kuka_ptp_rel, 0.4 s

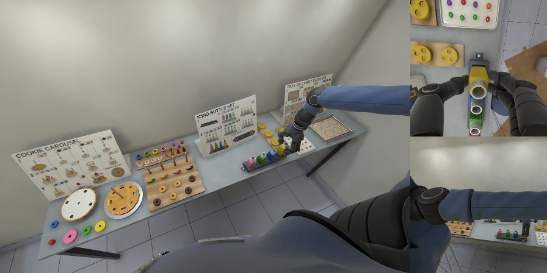R joints 93 80 -121 106 -62 -7 -72, 558 -626 103, 0 1 -100, -99 -11 0, 32, tips 0 -28 176, 15 26 177, -15 26 178. Torso joints 873. Base. Head -15 50. Camera 138 -22 884, 61 -16 -77, -26 -97 0

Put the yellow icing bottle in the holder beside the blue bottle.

PTP_REL {A1 -0.61, A2 -0.24, A3 -0.10, A4 -0.47, A5 0.70, A6 -0.03, A7 -0.25}
GRIP(17.5)
